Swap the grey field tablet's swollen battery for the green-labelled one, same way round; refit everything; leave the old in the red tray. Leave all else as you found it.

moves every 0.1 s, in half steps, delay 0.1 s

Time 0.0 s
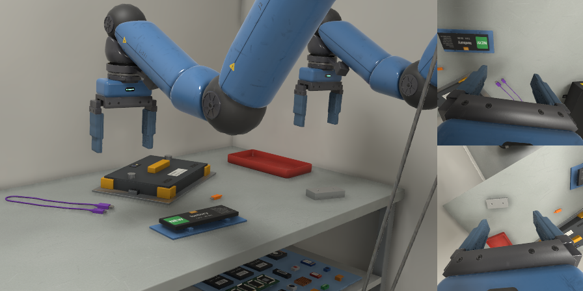C513 R564570622500600500416500445094e605535558 L461574547500600500416500445094e511539490

hold
B501498503
B505491510
B511482521
B517474531
B522468539
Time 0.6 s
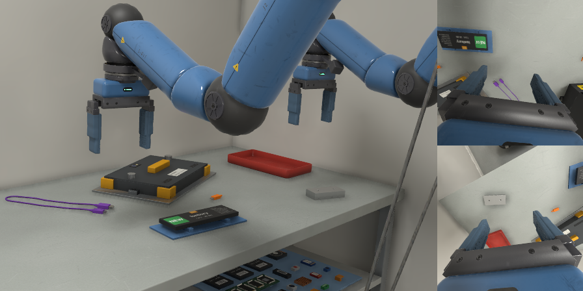C513 R558569626500600501420500440094e603535565 L460573545500600500419500441094e513539492

B527461547
B530457553
B532454557
B532454558
B532454558
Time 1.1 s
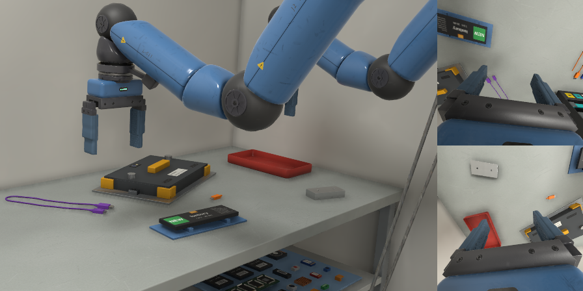C513 R536570642500600500433500426094e592535591 L456573544500600500433500426094e520539501

B531456556
B529458552
B526462546
B521468539
B516476531
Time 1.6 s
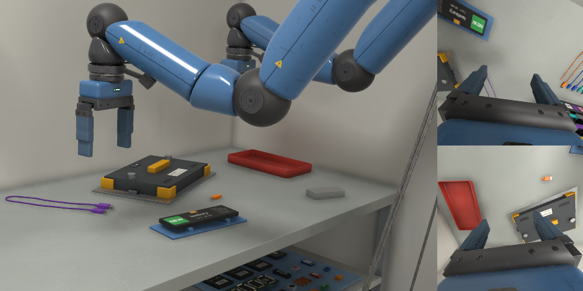C513 R513570653500600500448500414094e578535612 L453574541500600500448500415094e523539511

R502496494 B511483521
B506492511
hold
hold
hold
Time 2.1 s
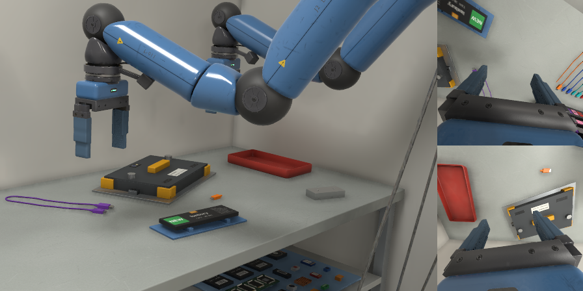C513 R508570654500600500452500412094e574535616 L452574539500600500452500412094e524539512

hold
L501498502
hold
hold
hold
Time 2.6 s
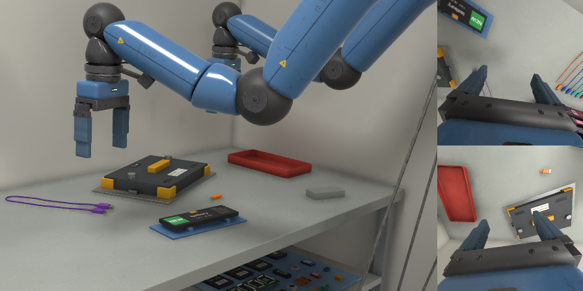C513 R508570654500600500452500412094e574535616 L453574539500600500452500412094e524539512

hold
R491492502500500500460 L501498511500500500460
R482484508500500500460 L503496530500500500460
R463470515500500500460 L503492559500500500460
R447458521500502500500 L504490582
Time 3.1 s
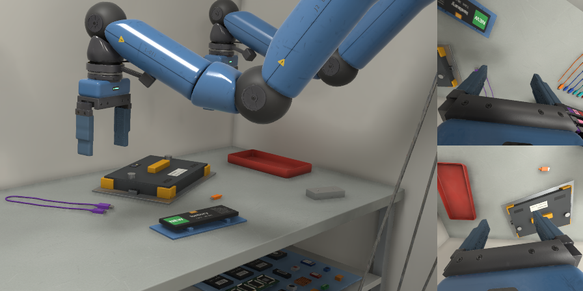C513 R504566655500600500452500412089e570532618 L453573546500600500452500412080e523538515

R433448526500502500460 L504484596500502500460
R427442528500502500460 L504476602500502500462
R425438528500502500467 L504468602
R427440527 L505464600
R436446525 L507460599
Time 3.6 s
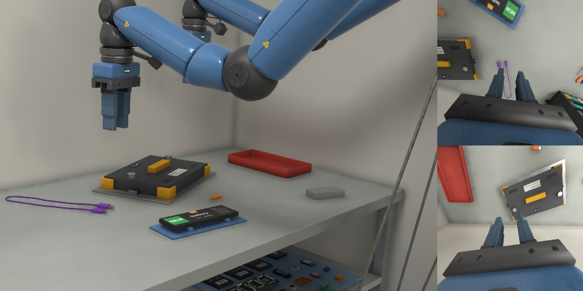C513 R484551663501600500450500413027e552510626 L454566573500600499451500413028e518529530

R447454521 L507456599
R465470514 L506452597
R482482508 L506450595502502501500
R493494502499502502500 L506450595
L505450592
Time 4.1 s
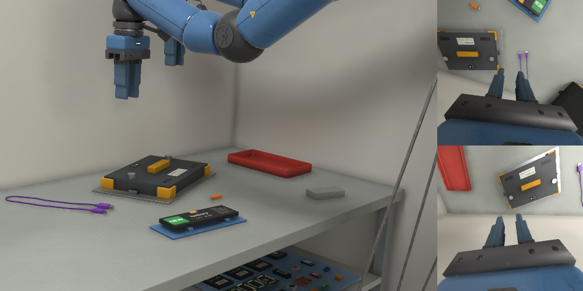C513 R475544666500600500450500414027e545494630 L456553600500600500450500413028e513513547

L505452584
L505460569
L504472549
R501498498 L501484527
L499494510
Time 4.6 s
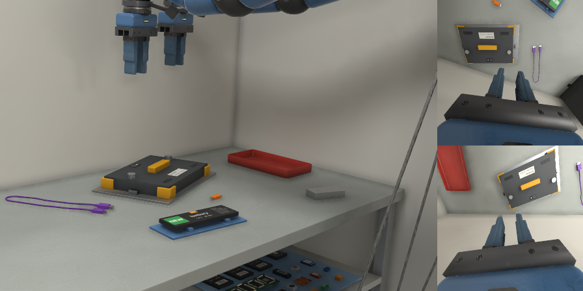C513 R475544667500600499449500414027e546495630 L457544616500600500450500413028e511495558

hold
hold
hold
hold
R500506500 L502504501
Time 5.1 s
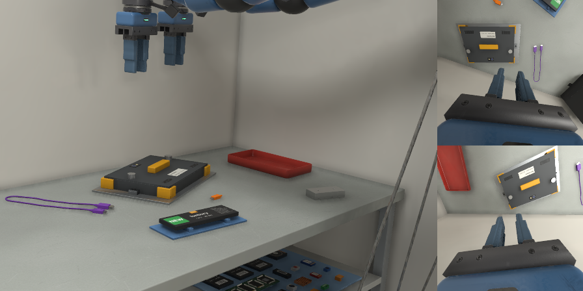C513 R475544666500600500449500414027e546495630 L457544617500600500450500413028e511495558

R500514500e500514500 L502514501e500514500
R500524500e500530500 L501524498e500528500
R500534500e500540500 L501534498e500538500
R500542500e500542500 L498542499e500540500
R500550500e501544498 L500550500e500542500
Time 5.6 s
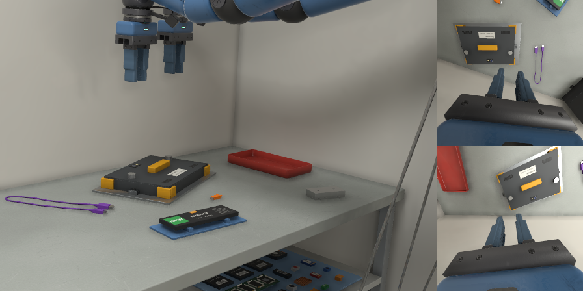C513 R475552666500600500449500414027e546502630 L457552616500600500450500413028e511502558

R500548500e501542498 L500548500e500540500
R500542500e500540500 L502542501e500538500
R502538501e500540500 L502538501e500538500
R502536501e500540500 L501536498e500538500
R500538500e500540500 L501538498e500538500
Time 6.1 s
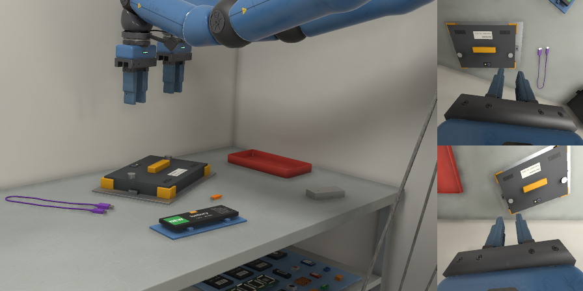C513 R475564666500600500449500414027e546513630 L457564617500600500450500413028e511513558

R500536500e498540499 L500538500e500538500
R501538498e501542498 L500540500e500540500
R501538498e501540498 L500538500e500540500
R500536500e500538500 L502536499e500538500
R500536500e500538500 L502536501e500538500
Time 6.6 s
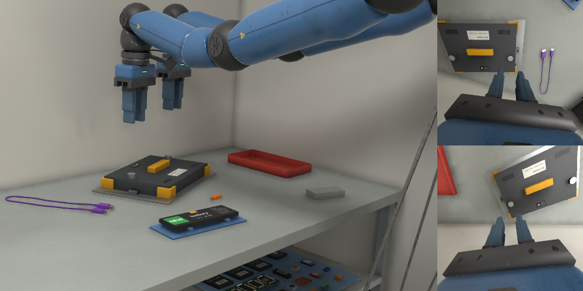C513 R475575666500600500449500414027e546524630 L457575617500600500450500413028e511524558

R500540500e500542500 L500540500e500540500
R500542500e500544500 L500540500e500542500
R500542500e500544500 L501542498e500544500
R500542500e501542498 L501542498e500542500
R502540499e501542498 L500540500e500540500
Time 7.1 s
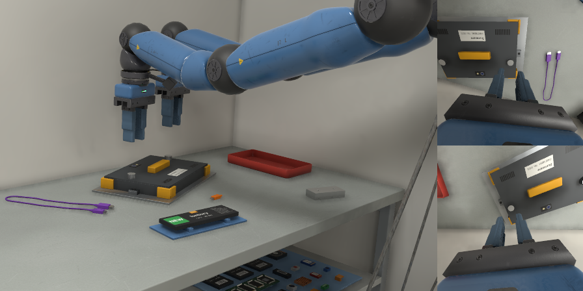C513 R475587666500600500449500414027e546536630 L457587617500600500450500413028e511536558

R502538499e500542500 L500538500e500538500
R500538500e500540500 L502538501e500538500
R500536500e498538499 L502536501e500540500
R500530500e498538499 L500530500e500538500
R500520500e498530499 L501520498e499530502
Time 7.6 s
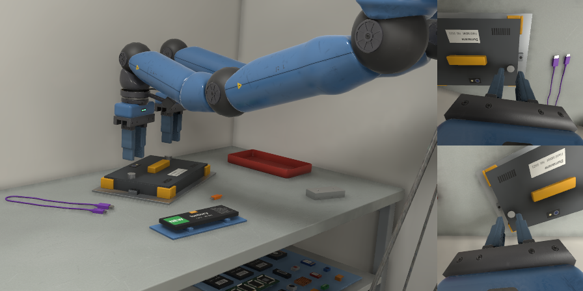C513 R475596666500600499449500414027e546545630 L457596617500600500450500413028e511544558

Re500516500 L501508498e500516500
hold
R502500499
hold
hold
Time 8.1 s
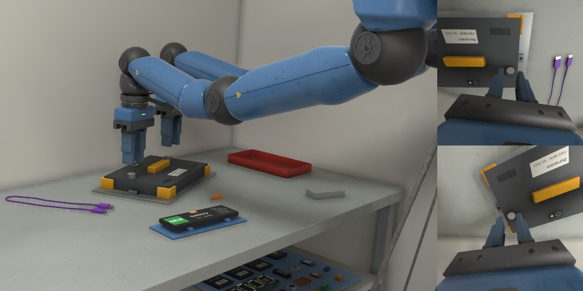C513 R475598666500600500449500414027e546548630 L457598616500600500450500413028e511549558

R498498499 L498498499
R496494501500498500500 L498494499
R496498499 L498498499
R498504499 L500504500
L500504500
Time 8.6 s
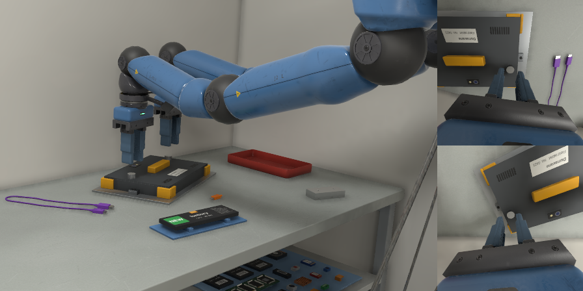C513 R475598666500600499450500413027e545547630 L457598616500600500450500413028e511548558

L500502500
hold
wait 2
R501502498500504500500 L500500500500504500500
R501504498500508500500 L500504500500508500500
R500508500500516500500 L500508500500516500500
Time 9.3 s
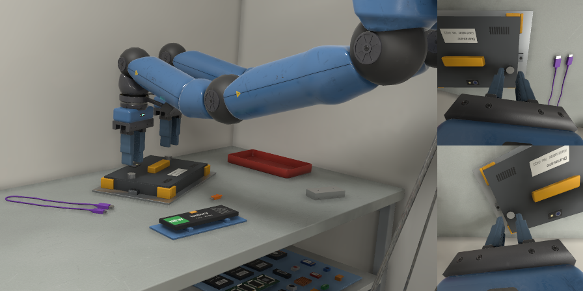C513 R475598666500600499449500414027e545547630 L457598617500600500448500414028e511548558

R500512500500524500500 L501512498500524500500
R500514500500532500500 L501514498500530500500
R501516498500534500500 L500516500500534500500
R501518498500534500500 L500516500500536500500
R500520500500534500500 L500518500500534500500
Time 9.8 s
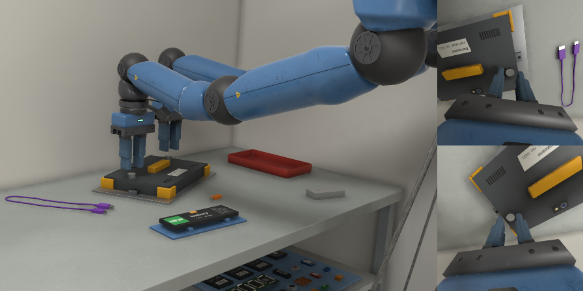C513 R474602666500600499428500431027e545548630 L457602616500600500428500431028e511548558

R500520500502530501500 L501520498500530500500
R500518500502524501500 L500518500500524500500
R501514498500516500500 L500514500500516500500
R500508500500516500500 L500508500500516500500
R500502500500544500500 L502504501500544500500
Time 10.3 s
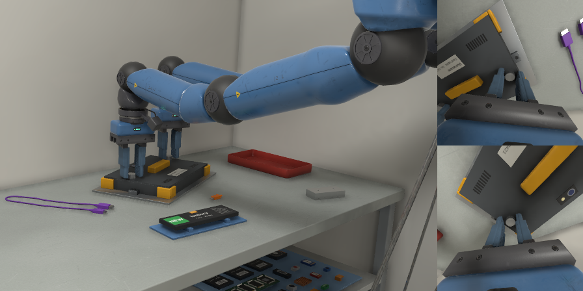C513 R474607666500600500415500448027e545548629 L456607616500600500415500448028e511548558

R501500498500576500500 L502500501500574500500
R501498498500590500500 L500498500500588500500
R500500500500592500500 L501498498500592500500
R500500500500592500500 L501498498502594501500
R500498500500586500500 L500500500502588501500
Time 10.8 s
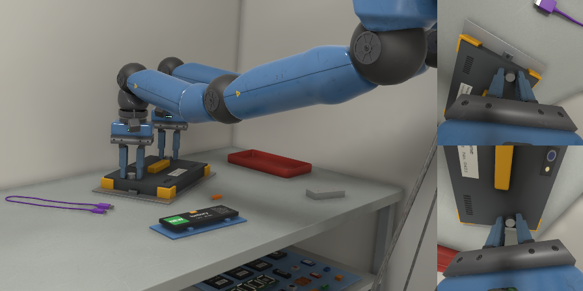C513 R474607666500600500402500520027e545548629 L457607616500600500402500519028e511549558

R500498500500554500500 L500500500500554500500
hold
hold
R500498500500500500483 L500500500500500500483
hold
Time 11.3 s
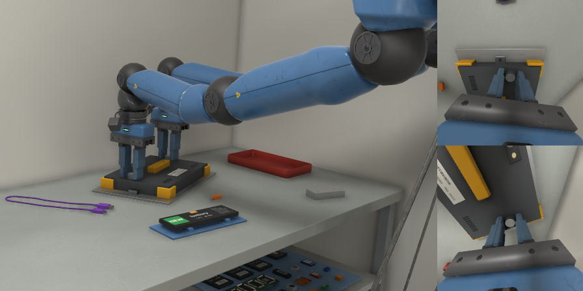C513 R474607666500600500414500550027e545547629 L457607616500600500414500550028e511549558

hold
hold
hold
hold
R500500500500492500492 L502498499500492500500
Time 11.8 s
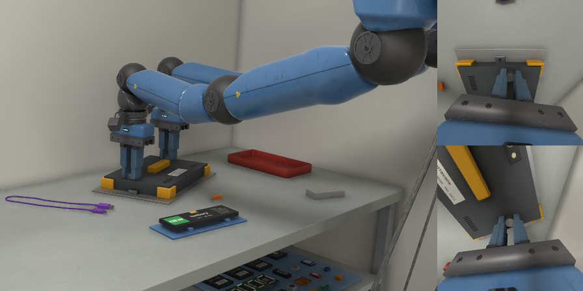C513 R474607666500600500414500550018e545547629 L456607617500600500414500550018e511548558

R500500500499456502500 L502498499500456500500
R500500500499416502500 L502498499500416500500
R502500501500398500500 L502498499500398500500
R502500501500394500500 L502498499500394500500
R500500500500394500500 L502498499500394500500
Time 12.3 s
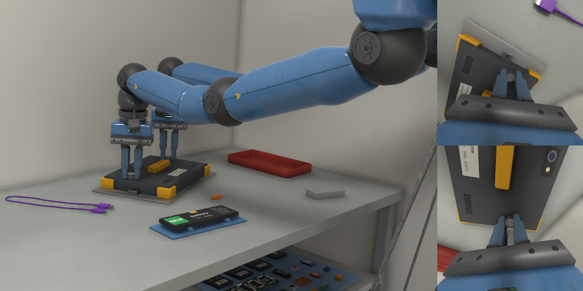C513 R474607666500600500402500481018e545547629 L456607617500600500402500482018e511549558

R500500500500394500500 L502498499500392500500
R500500500500396500500 L502498499498394499500
R502500501499396502500 L502498499498394499500
R502500501499394502500 L502498499500394500500
R502500499500396500500 L502498499500394500500
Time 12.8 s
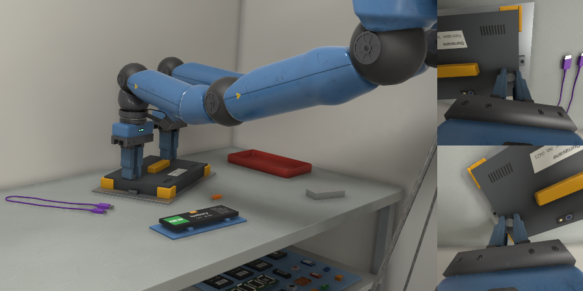C513 R474607666500600500453500412018e545548629 L456607617500600500452500412018e511549558

R501500498500396500500 L501498498500392500500
R501500498500396500500 L501500498500394500500
R502500501500394500500 L501500498500394500500
R502500501500394500500 L502500499500394500500
R502500501500394500500 L502500499500394500500
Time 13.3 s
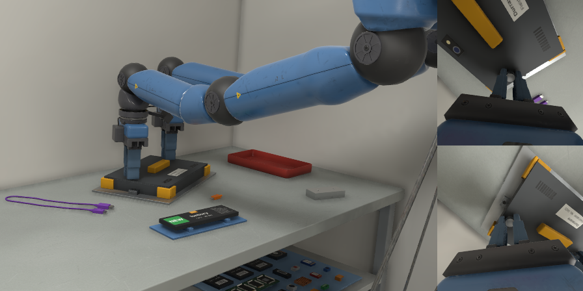C513 R474607666500600500548500412018e545548629 L456607617500600500548500412018e511549558

R502500501500396500500 L502500499500394500500
R502500501500396500500 L502500499500392500500
R502500501500394500510 L501500498500392500510
R500500500500394500500 L501500498500394500500
R500500500500404500500 L502500499500402500500
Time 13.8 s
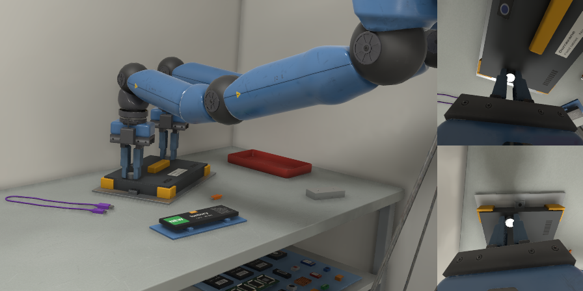C513 R474607666500600500600500493018e545548629 L456607617500600500600500492018e511548558

R500500500500440500500 L502500499500438500500
R501498498500486500500 L500498500500484500500
R501498498500542500500 L500498500500542500500
R500498500500586500500 L500498500502588501500
R500498500500606500500 L501500498500606500500
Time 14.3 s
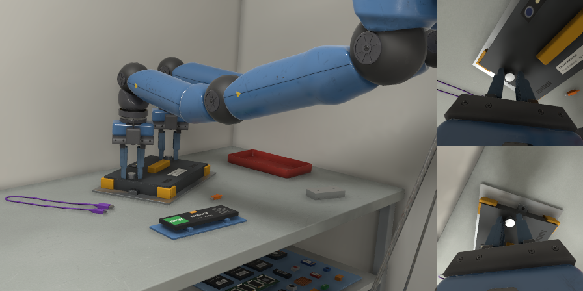C513 R474607666500600500600500496028e545548629 L457607617500600500600500496028e511549558

R500498500500610500500 L501500498500608500500
R501500498500608500500 L500498500500608500500
R500500500500608500500 L500498500500608500500
R500500500500610500500 L500498500500610500500
R502498501500610500500 L500500500500610500500
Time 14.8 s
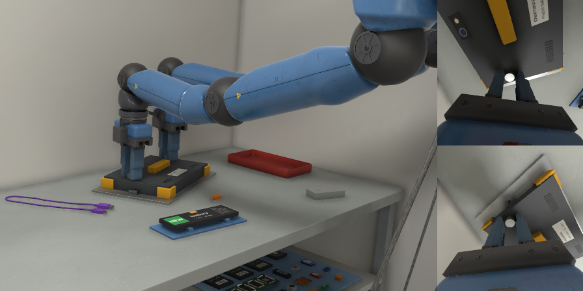C513 R474607666500600500548500412028e545547630 L457607616500600500548500412028e511549558

R502498499500608500500 L500500500500608500500
R500498500500608500500 L500498500500608500500
R500500500500610500500 L500498500500610500500
R501500498500610500500 L500500500500610500500
R501500498500608500500 L502500501500608500500
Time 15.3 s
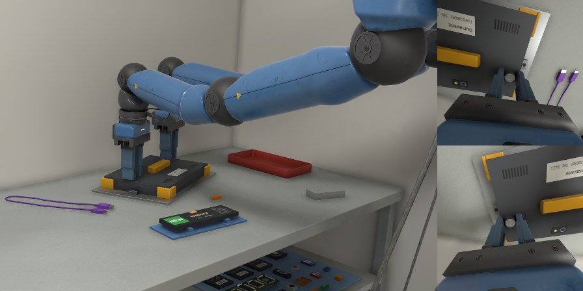C513 R474607666500600500458500409028e545548629 L456607616500600500459500409028e511549558

R500500500500608500500 L502498499500608500500
R502500501500608500500 L501498498500608500500
R502498501500608500500 L500500500500608500500
R500498500500610500500 L500500500500610500500
R500498500500610500500 L500498500500610500500
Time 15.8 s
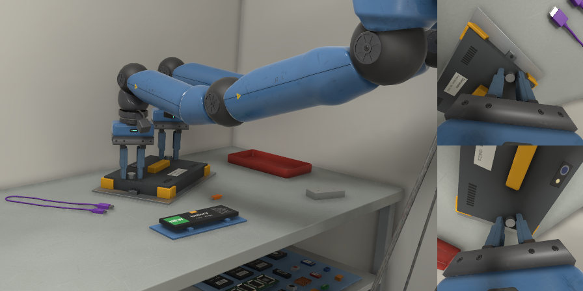C513 R474607666500600500400500499028e545548629 L457607616500600500400500498028e511549558

R501500498500608500500 L500498500500608500500
R501500498500608500500 L502500501500608500500
R500500500500608500500 L502500499500608500500
R500498500500610500486 L501500498500610500486
R500498500500610500500 L500500500500610500500
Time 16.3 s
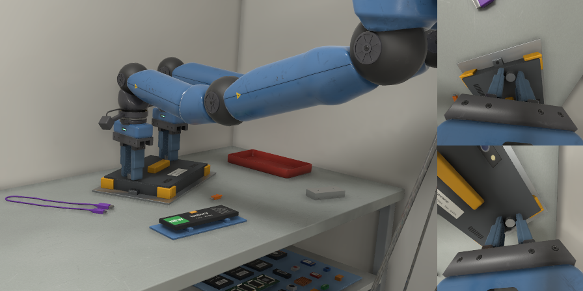C513 R474607666500600500439500579028e545548629 L457607616500600500439500579028e511549558

R500498500500600500500 L500498500500602500500
R500498500500562500500 L500498500500562500500
L501498498500522500500
R502498501500504500500
R502498501500500500495 L501498498500500500495
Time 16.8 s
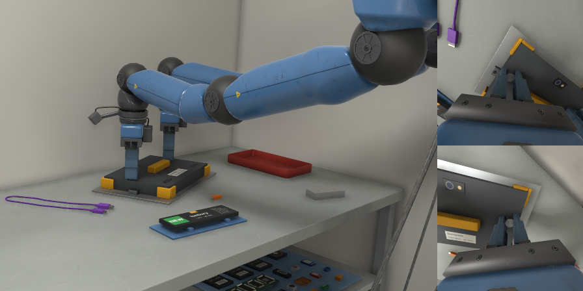C513 R474607666500600500493500600018e545548629 L457607617500600500494500600018e511548558

hold
hold
R500498500500454500500 L501498498500454500500
R500498500500410500500 L501498498500408500500
R500498500500392500500 L501498498500390500500
R502498501499390502500 L501498498500390500500
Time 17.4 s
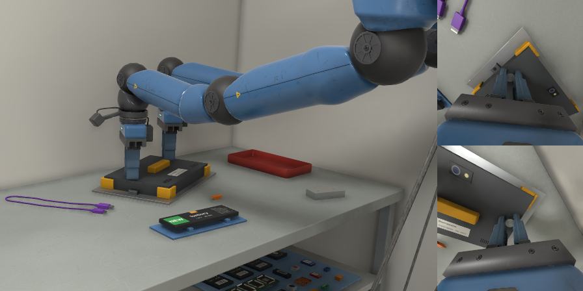C513 R474607666500600500453500588018e545547629 L457607617500600500452500588018e511549558

R502498501499388502500 L501498498500390500500
R502498501500390500500 L501498498500388500500
R502498501500390500500 L501498498500388500500
R500498500500390500500 L501500498500390500500
R500500500500392500500 L501500498498390499500
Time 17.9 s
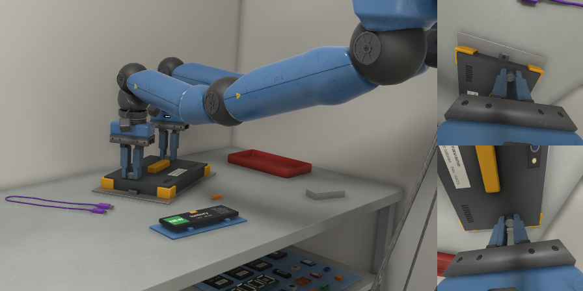C513 R474607666500600500401500514018e545548629 L456607617500600501401500514018e511549558

R500500500500392500500 L502500499498388499500
R500500500500392500500 L502500499500388500500
R500500500500392500500 L502500499500392500500
R500500500499390502500 L502500499500392500500
R500500500499390502500 L502500499500390500500
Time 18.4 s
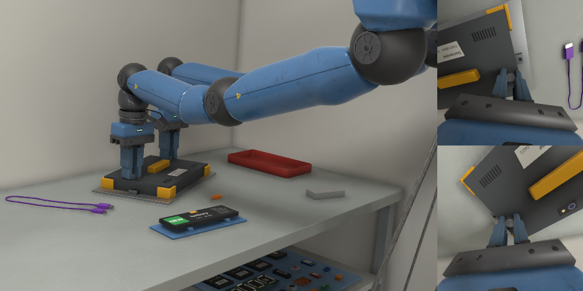C513 R474607666500600500445500416018e545547630 L456607617500600500445500417018e511549558

R502500501500392500500 L502500499501390498500
R502500501500392500500 L502500499501390498500
R500500500500392500500 L502500499500390500500
R500500500500392500500 L502500499500390500500
R500500500499390502500 L502500499501390498500
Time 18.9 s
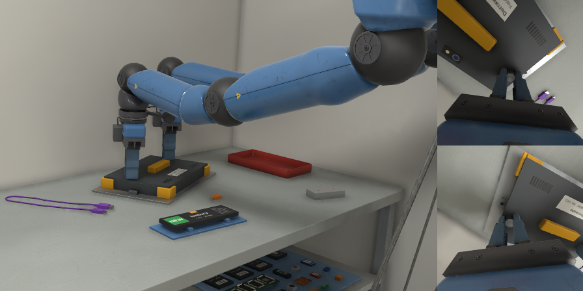C513 R474607666501600500543500410018e545547629 L456607617499600500543500410018e511549558

R500500500499390502500 L502500499501390498500
R502500501500390500500 L502500499500390500500
R502500501500392500510 L502500499500392500510
R502500501500392500509 L502500499500392500509
R500500500500398500500 L502500499500398500500
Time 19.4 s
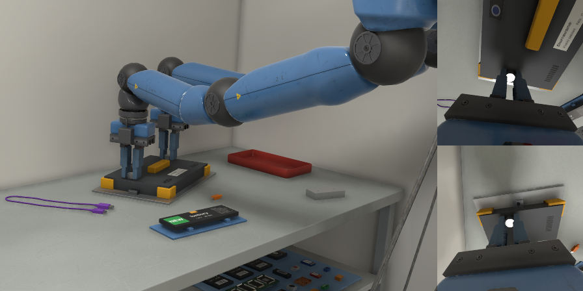C513 R474607666500600500600500490018e545547629 L456607616500600500600500490019e511550558

R500500500500436500500 L500498500500436500500
R500500500500484500500 L499498502500484500500
R500498500500542500500 L499500502500542500500
R501498498502588501500 L500500500500586500500
R501500498502606501500 L501498498500606500500
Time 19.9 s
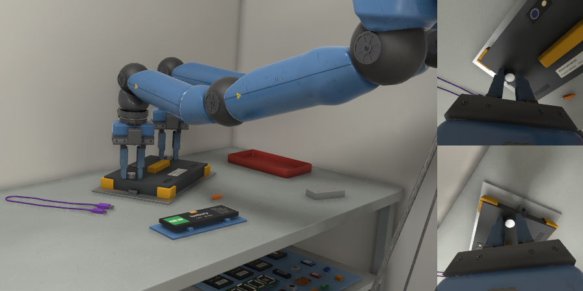C513 R474607666500600500600500506027e545548629 L457607617500600500600500506027e511549558

R501500498500608500500 L501498498500608500500
R502498501500608500500 L500498500500608500500
R502498501500608500500 L500500500500608500500
R500500500500608500500 L502500501500610500500
R501500498500610500500 L502500501500610500500
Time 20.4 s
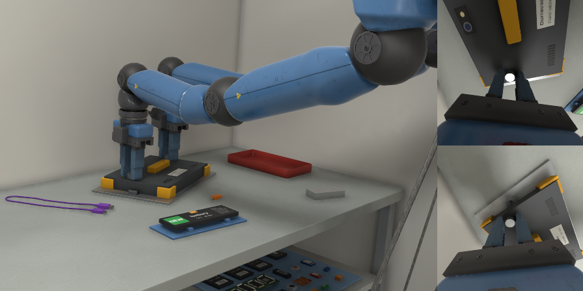C513 R474607666500600500557500418027e545548629 L457607616500600500557500418027e511549558

R501498498500610500500 L500498500500610500500
R500498500500610500500 L500498500500608500500
R500500500500608500500 L500498500500608500500
R500500500500608500500 L501500498500610500500
R500498500500608500500 L501500498500610500500
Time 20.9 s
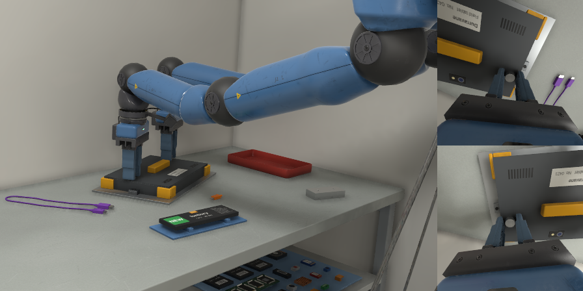C513 R474607666500600500459500409027e545547629 L457607617500600500459500409027e511549558

R500498500500610500500 L500500500500608500500
R502498499500610500500 L502498501500608500500
R502498501500608500500 L502498501500608500500
R500500500500608500500 L502500501500610500500
R500500500500610500500 L500498500500610500500
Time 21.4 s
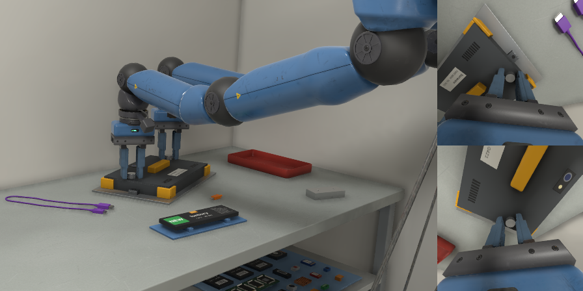C513 R474607666500600500401500488027e545547630 L457607617500600500401500488027e511549558

R501500498502610501500 L501500498499610502500
R500498500502608501500 L501500498499608502500
R500498500500608500500 L500500500500608500500
R500500500500610500487 L500498500500608500487
R500500500500608500500 L500498500500608500500
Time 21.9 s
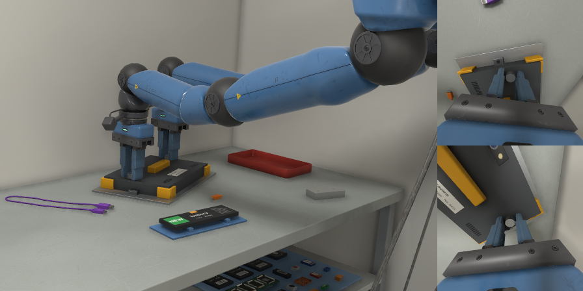C513 R474607666500600500431500572027e545548629 L457607616500600500431500572027e511549558

R501498498500600500500 L500500500500602500500
R500498500500564500500 L500498500500564500500
L501500498500522500500
hold
R502500501500500500495 L501500498500500500495
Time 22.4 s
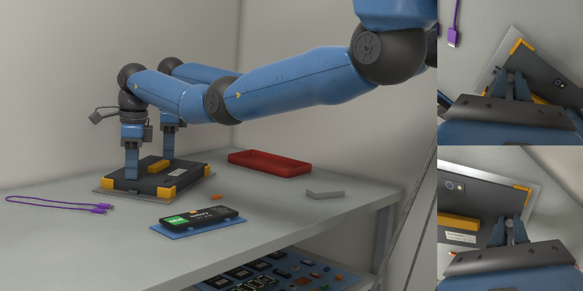C513 R474607666500600500493500600018e545547630 L457607617500600500493500600018e511549558

hold
hold
R500500500500454500500 L501500498500454500500
R500500500500408500500 L501500498500408500500
R500500500500392500500 L501500498500390500500
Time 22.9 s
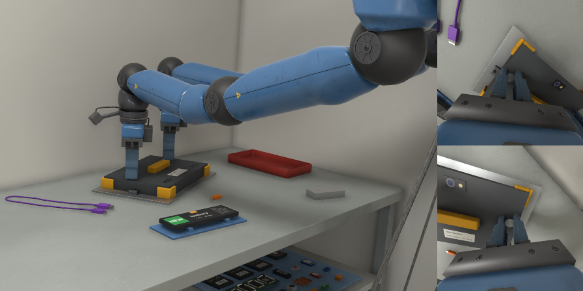C513 R474607666500600500470500595018e545547629 L457607617500600500471500596018e511549558

R502500501500392500500 L501500498500390500500
R502500501499392502500 L501500498500390500500
R502500501500392500500 L501500498500390500500
R500500500500392500500 L501500498500390500500
R500500500500390500500 L501500498500388500500
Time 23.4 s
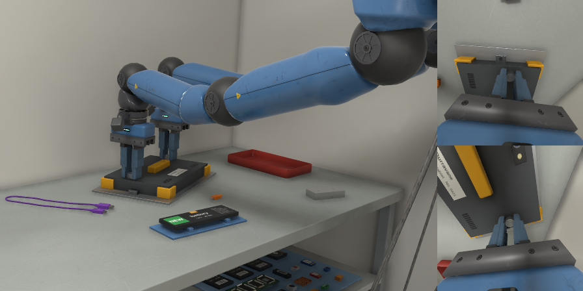C513 R474607666500600500403500524018e545548629 L456607617500600500403500525018e511549558

R500500500500390500500 L501500498500388500500
R502500501500390500500 L502500499500388500500
R502500501500390500500 L502500499500390500500
R500500500500392500500 L502500499501390498500
R500500500500392500500 L502500499501388498500
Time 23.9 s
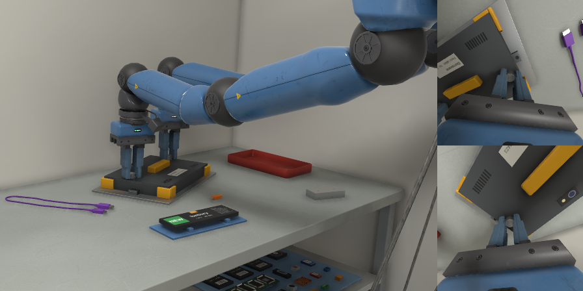C513 R474607666500600500423500437018e545548629 L456607617499600500422500438018e511549558

R500500500500392500500 L502500499500388500500
R500500500500392500500 L502500499500390500500
R500500500500390500500 L502500499501390498500
R502500501500390500500 L502500499501390498500
R502500501500392500500 L502500499501390498500
